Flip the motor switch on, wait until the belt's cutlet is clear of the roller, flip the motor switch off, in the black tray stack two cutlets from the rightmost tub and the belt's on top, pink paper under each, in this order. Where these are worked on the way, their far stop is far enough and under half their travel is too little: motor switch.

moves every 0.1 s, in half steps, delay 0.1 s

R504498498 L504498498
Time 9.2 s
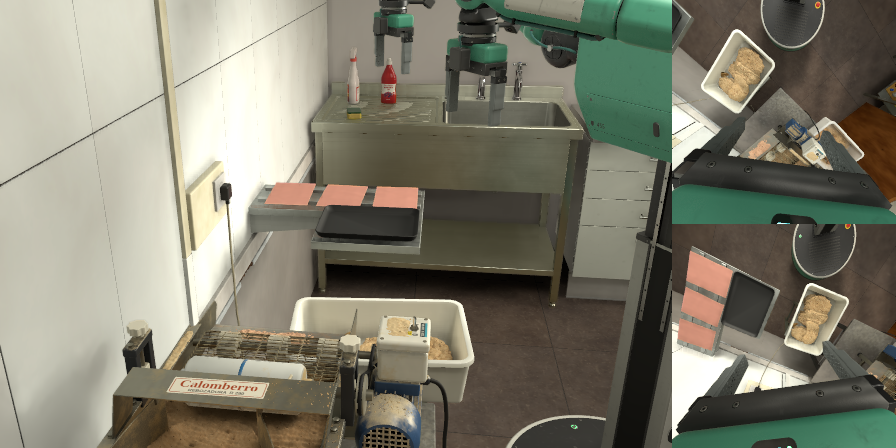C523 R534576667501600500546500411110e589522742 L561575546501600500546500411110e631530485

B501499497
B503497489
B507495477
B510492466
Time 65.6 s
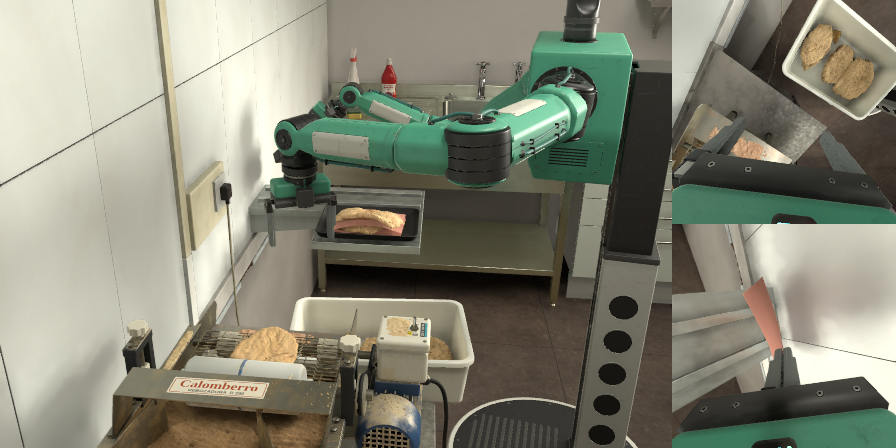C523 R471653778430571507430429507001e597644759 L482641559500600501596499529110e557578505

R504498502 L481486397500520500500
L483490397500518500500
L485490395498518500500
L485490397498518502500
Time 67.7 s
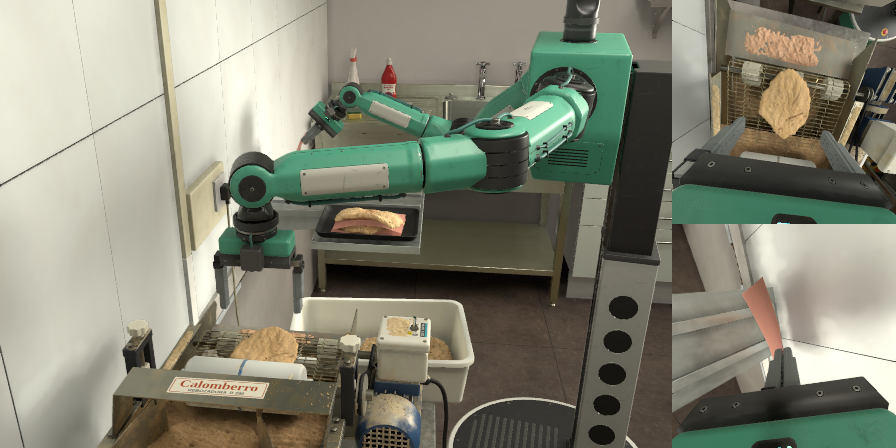C523 R471653778430571507430429507001e597644759 L469638489500600500599500486110e563578501

R504498504
hold
hold
hold
R508498496500496500500 L504506504500500504500
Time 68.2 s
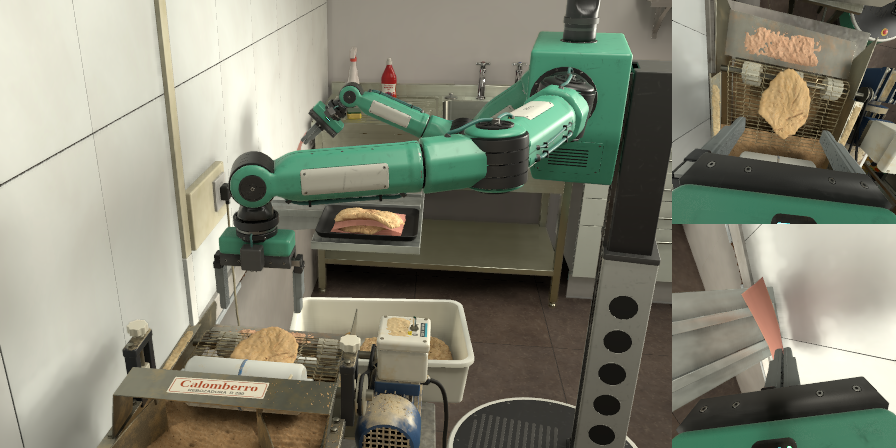C523 R471653778430571507430429507001e597644759 L469638489500600500599500486110e563578501

R517498489500490502500 L506520506502502508500
R529496477498480502500 L510540508501502514500
R537494468498472502500e529508519 L510554510503500518500
R544494460498466502500 L508554508503500516500
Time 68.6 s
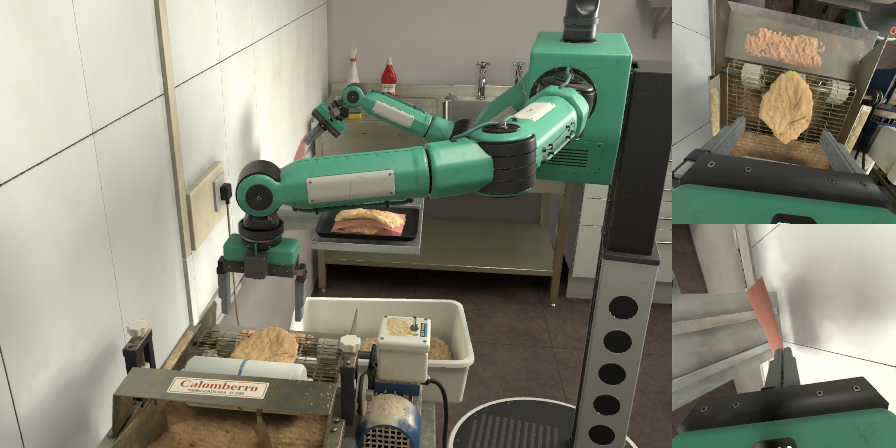C523 R474653776429570501430429502001e600645760 L470644490495600501599505485110e566580498

R548494458498464504500 L506548506502500510500
R550496456498462504500 L502542504500500506500
R550496454498460502500 L496534504
R550494454498460502500 L492520504500500498500
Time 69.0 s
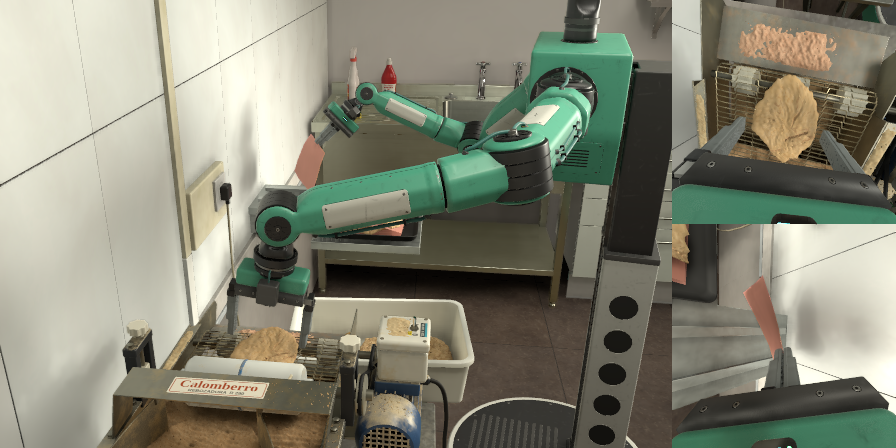C523 R484652766430569482433427484001e609648764 L471655491486599502598514486110e570582497

R552494454498462502500 L490510504498500494500
R552494454498462502500 L494506504499500488500
R554494456500462502500 L498506504497500482500
R554496456498460502500 L498506502497500484500
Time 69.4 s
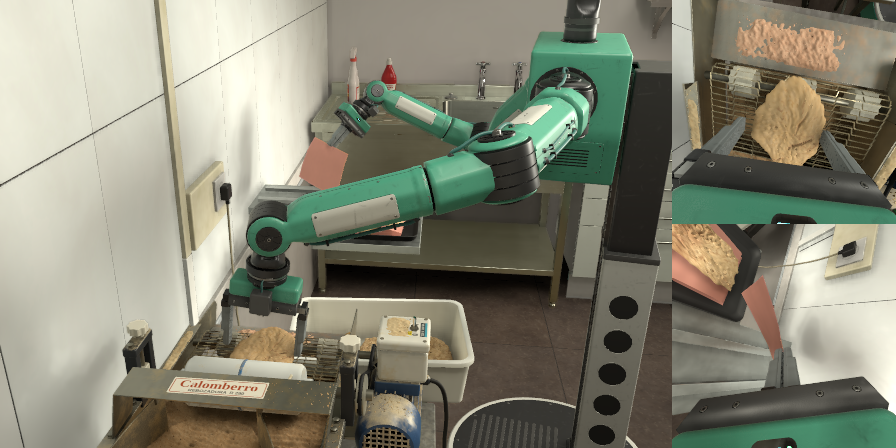C523 R495651756437567462441426467001e615650767 L469659492491600501599509486110e564582500

R552496456498460502500 L500504502498500490460
R552496456498462504500 L502500500500500496460
R554494452498462504500 L502498502500500500460
R552498448496462502500 L504498500500500502490
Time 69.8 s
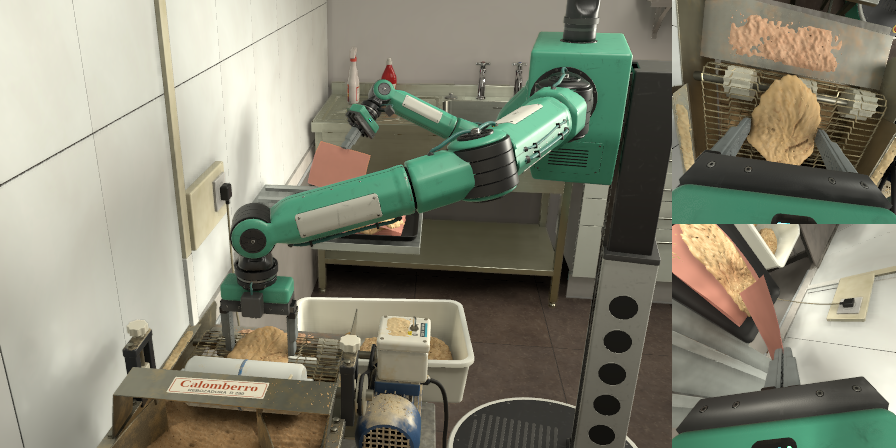C523 R506650746449566444455425452001e619651769 L468660492500600500599500485084e559583503

R549504444496462502500 L502498502500500500490
R543510436494462504500 L502498502500500500490
R537514430492462504500 L502494502500500502490
R532522417488462505500 L504484500500500502490
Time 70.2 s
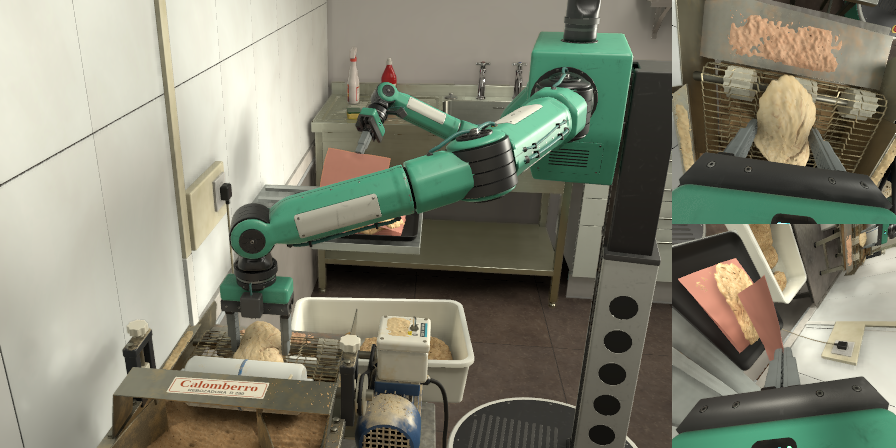C523 R516651734465563430471422444001e621652767 L468661492500600500599500485075e558583503

R528530413486466505500 L504470502
R523538433488472503500 L505454512500496500490
R518544467492480502500 L507444528500492500490
R514548507496488502500 L511446561500484500490
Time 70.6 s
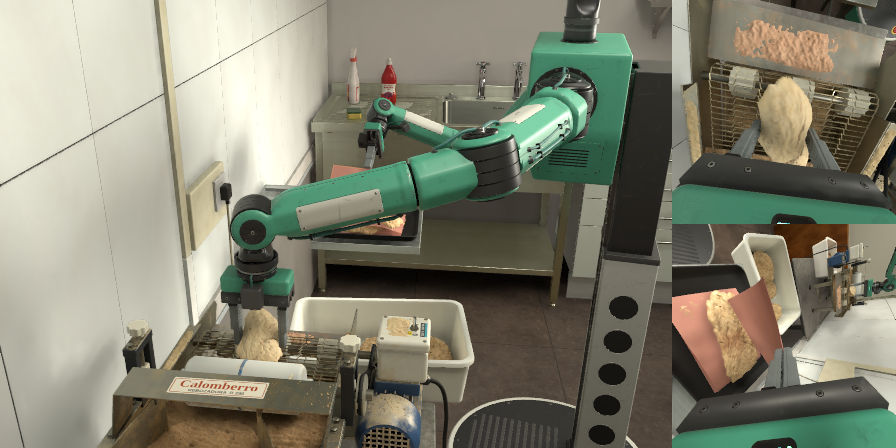C523 R522657717483555418488416446001e620657761 L468655492500600500599500487065e560582502

R512552537 L516458587500476500500e510488494
R512552551502500500500 L523474601500472500490e508490496
R510554548506500500500 L527486605500472500490e506494498
R508552538510500498500 L531496602500472500490
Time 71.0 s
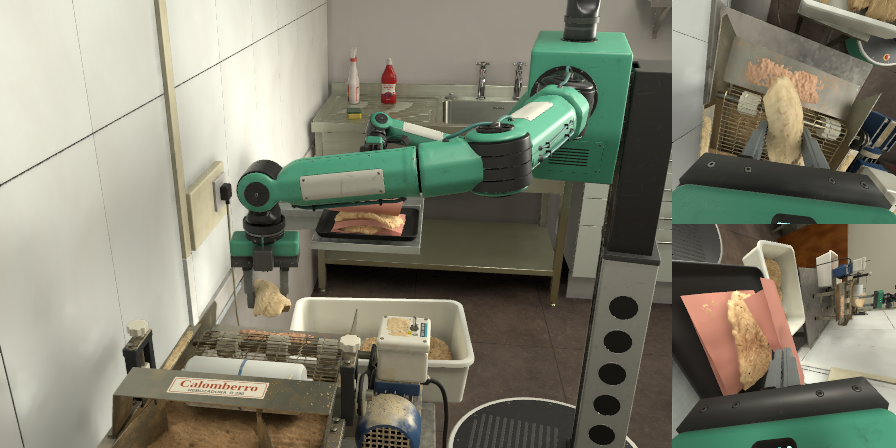C523 R524668722487553417491415447001e622658761 L471647509500600500600500503045e564579500

R509550532512500499500 L533500602502470500500
R507548530514500499500 L535506602502470500500
R507548528516500497500 L537508602500472500500
R505538522514500499500 L535506604500472500500
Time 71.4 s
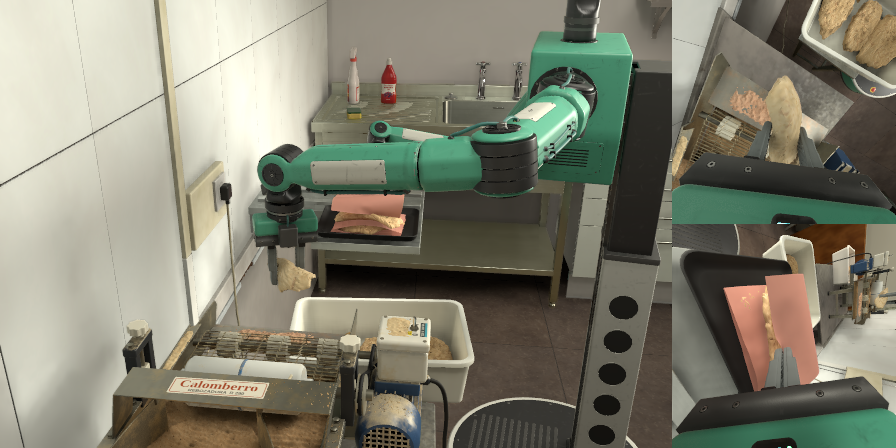C523 R525680729488560421490420440001e624657763 L478647531500600500597501525036e566579499

R505530516512500499519 L535504606502472500500
R504516508 L535506604502470500500e473494519
L536506600502470500500e469492521
L535504602502472500500e463494524
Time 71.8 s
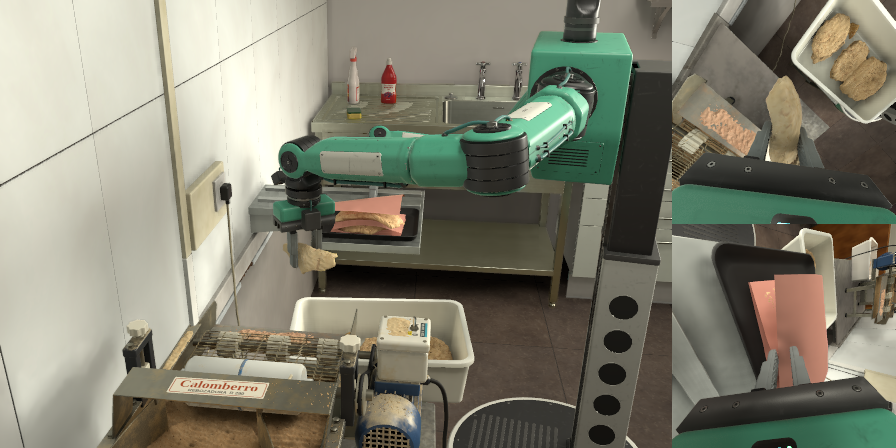C523 R526687733489567426489426434020e625657764 L485650553500600499589501545036e562579501

L537506602502472500500e459496530
L537506604500472500500
L535506604500472500500
L535506604502470498500
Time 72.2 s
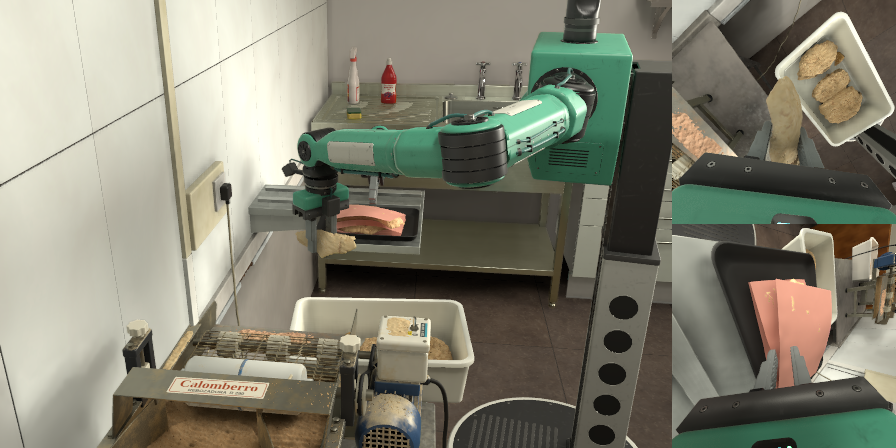C523 R526687732489567427489426434020e625657764 L493651576499600499578501563036e554578507

L536506600502470500500
R504498500 L534506594500474500500
L530504581500478500500
L523502561502482500500e464496540
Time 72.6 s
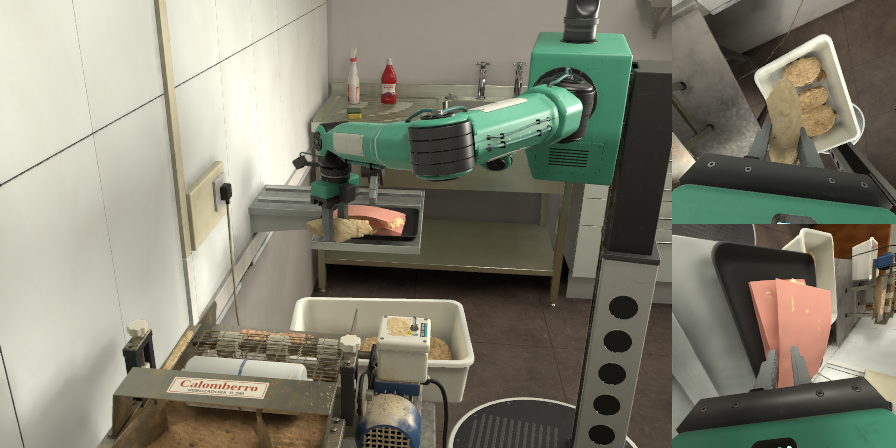C523 R526687732489567427489426434020e625657764 L500653597500600499563501578036e543579516

L514500537502488500500
L507498516
hold
hold
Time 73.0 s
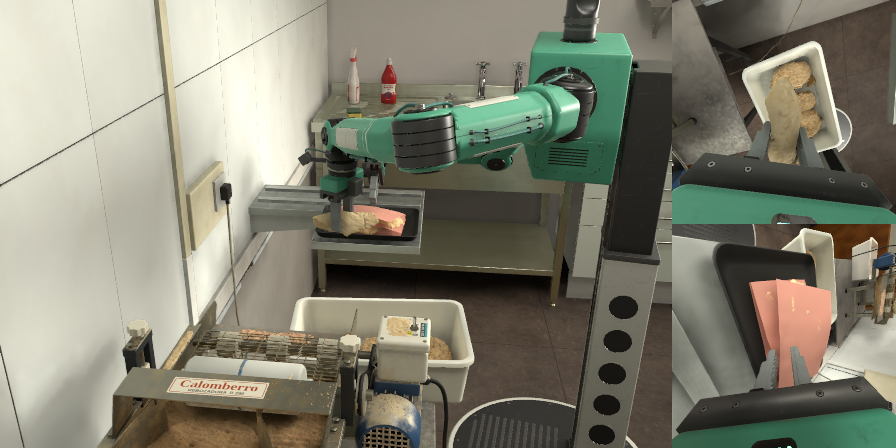C523 R526687733489567426489426434020e625657764 L503654607500600500555500583036e538578522

hold
hold
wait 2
R500498498 L504496502
hold
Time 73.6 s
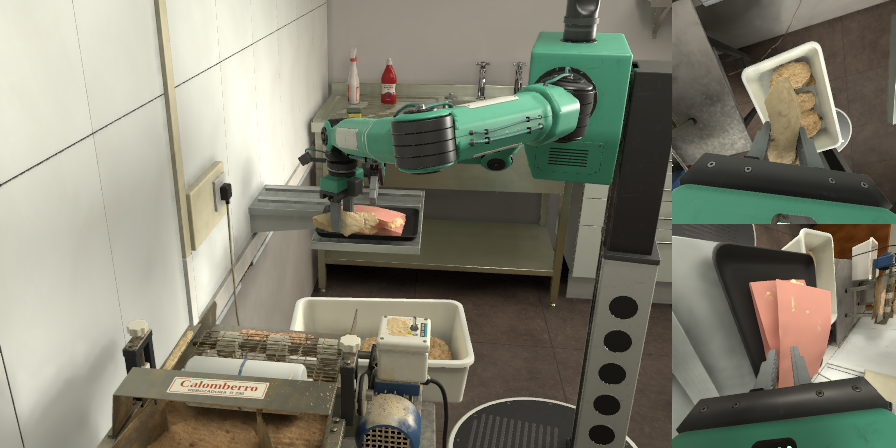C523 R526687733489567426489426434020e625657764 L503654607500600500555500583036e538578522

hold
hold
R504498502500500500510 L504498502
R504492510 L505498512
R505484520 L507500526498498502500
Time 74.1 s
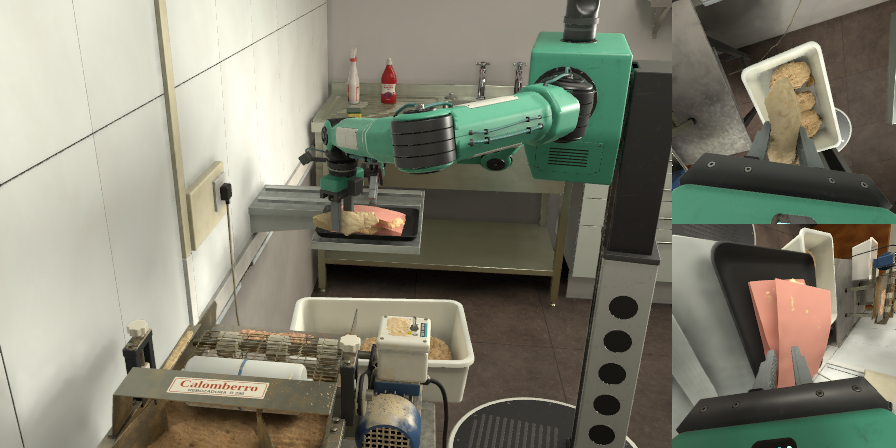C523 R526687732489567426489426434030e625657764 L503654607500600500555500583036e537578522

R510470540500502502500 L510500552496496502500
R515460557500504502540 L515502575494494502500
R527454571502510500540 L518502593494494502500
R536452580502516498528e517490521 L519502603492492502500e443496604
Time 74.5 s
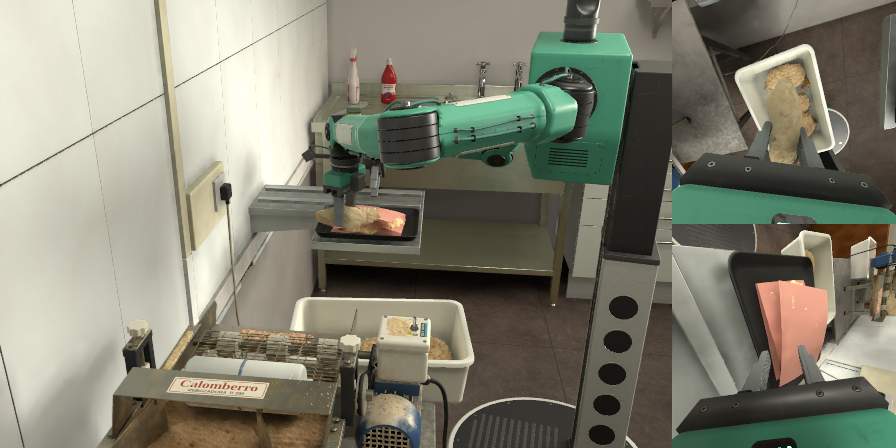C523 R527681740487567427489426434051e626654768 L505655617499600497553503585036e531578531

R542452582502520498500e548480536 L521500605492492504500e447494612
R544452580504522500500 L521502603494492504500e455502616
R546450582504522500500 L521502603494492504500e463504614
R545450578502520500500 L521502601494492502500e471502617
